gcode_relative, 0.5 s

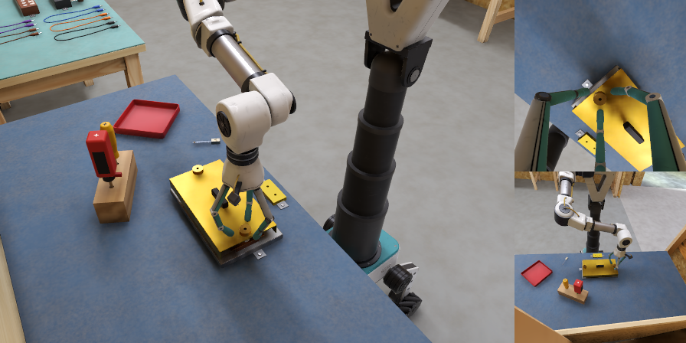R 518 66 71, 0 0 -100, 21 -98 0, 48, tips 0 -31 199, 27 15 200, -26 15 200. Base. Camera 884 592 808, -45 -59 -67, -79 61 0

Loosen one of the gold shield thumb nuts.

G91 G1 X-0.3 Y0.2 Z-0.7 A0.2 B0.2 C1.2 S42.0
M100 (thumb) 0.0 3.4 -0.5
M100 (index) -4.3 -2.7 -0.1
M100 (middle) 2.8 -2.0 -0.4
